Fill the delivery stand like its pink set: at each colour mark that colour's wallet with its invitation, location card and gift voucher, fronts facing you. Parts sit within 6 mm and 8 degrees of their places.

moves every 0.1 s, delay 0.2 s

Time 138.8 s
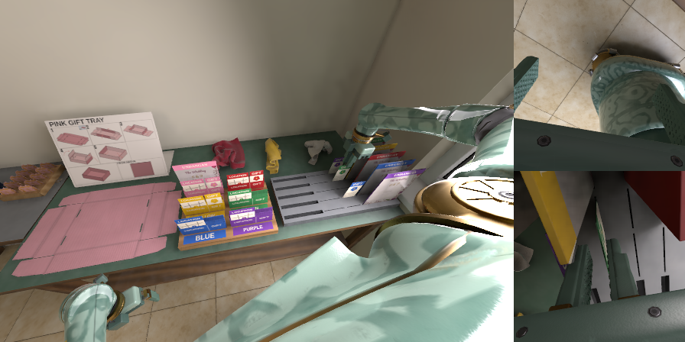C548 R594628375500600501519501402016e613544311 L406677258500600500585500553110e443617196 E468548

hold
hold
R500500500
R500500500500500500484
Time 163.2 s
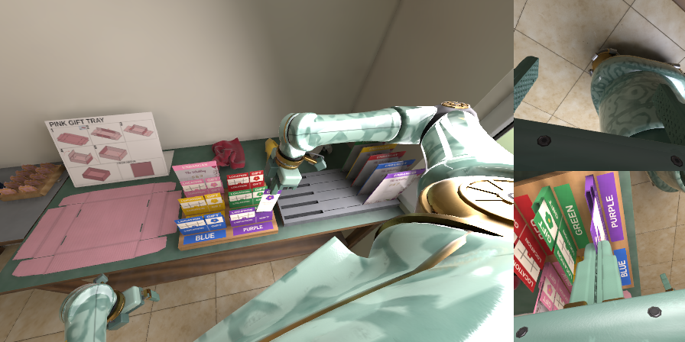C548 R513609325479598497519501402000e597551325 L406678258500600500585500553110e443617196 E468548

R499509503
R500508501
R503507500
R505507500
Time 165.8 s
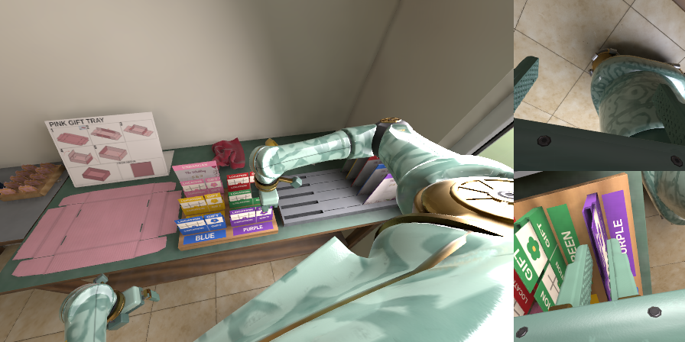C548 R507628325499600500519501402016e579563331 L406678258500600500585500553110e443617196 E468548

R539473514
R547479517
R551484519
R551488519
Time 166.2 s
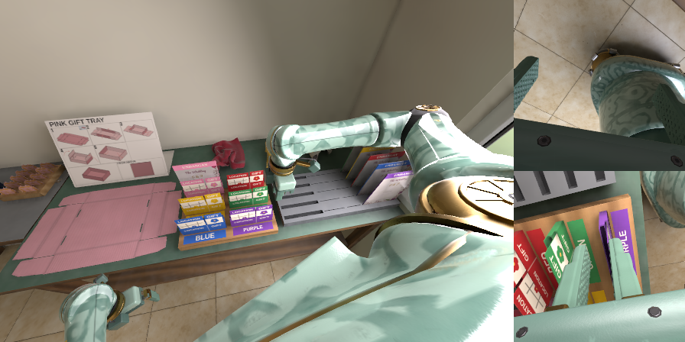C548 R520616329498600501519501402020e590554329 L406678258500600500585500553110e443617196 E468548

R552490519
R552491519
R552493519
R552493519
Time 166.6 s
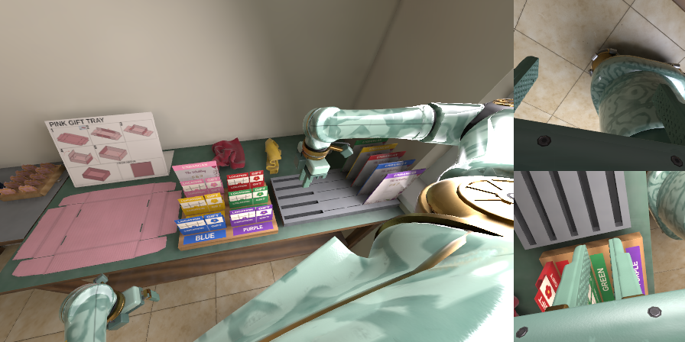C548 R542611338498600501519501402020e609545316 L405678258500600500585500553110e443617196 E468548

R554494520
R553495520
R553495520e512492478
R553495519e510495480
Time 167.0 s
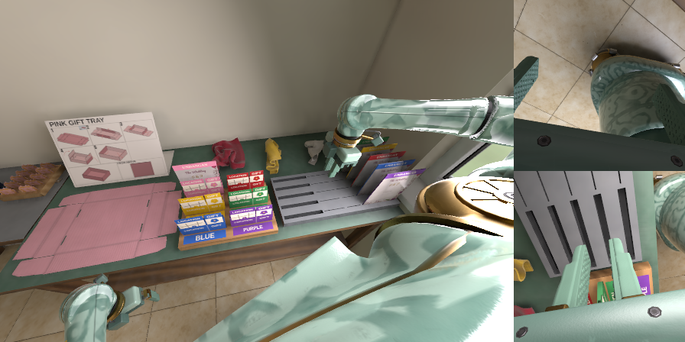C548 R564608346499600500519501402020e619537303 L405678258500600500585500553110e443617196 E468548

R552495519
R553496519
R553496520
R553496520
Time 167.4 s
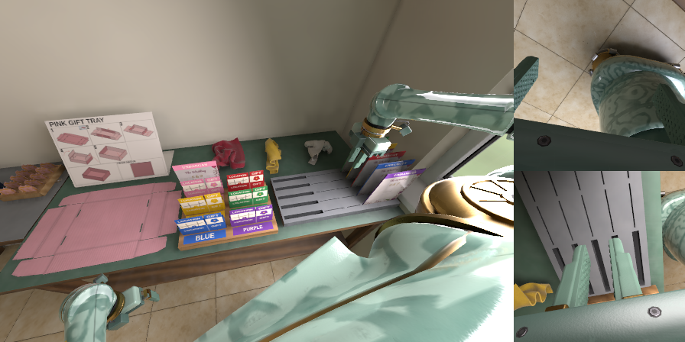C548 R586606354499600500519501402020e624534294 L405677258500600500585500553110e443617196 E468548

R554496520
R552497519
R547499518
R539500515
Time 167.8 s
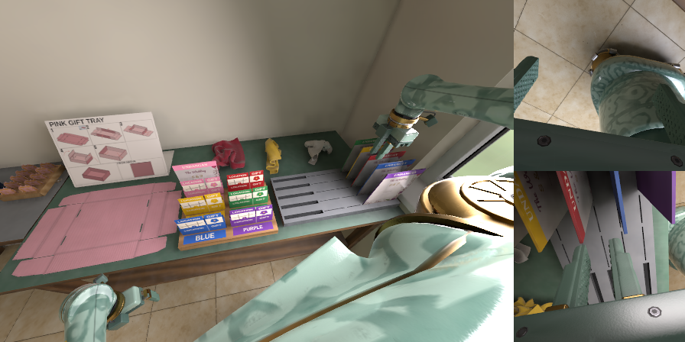C548 R609604363498600500519500402020e624533293 L405677258500600500585500553110e443617196 E468548

R528503511
R515505506
R506504503
hold
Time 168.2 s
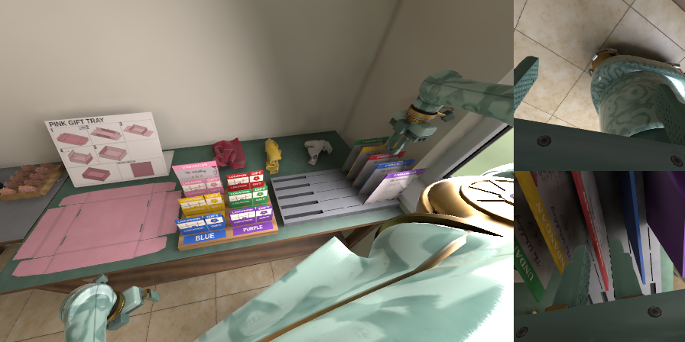C548 R624604368498600500519500402020e622535297 L405677258500600500585500553110e443617196 E468548

R499501500500500499500
hold
R499501500
R500507500
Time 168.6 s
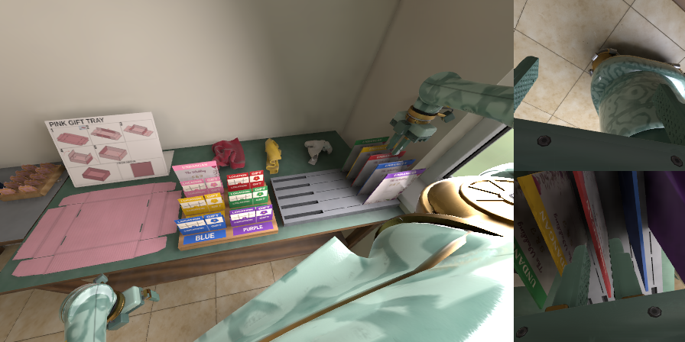C548 R625605369500600500519500402020e622535298 L405677258500600500585500553110e443617196 E468548

R500515499
R500519499
R500518500
R501513500
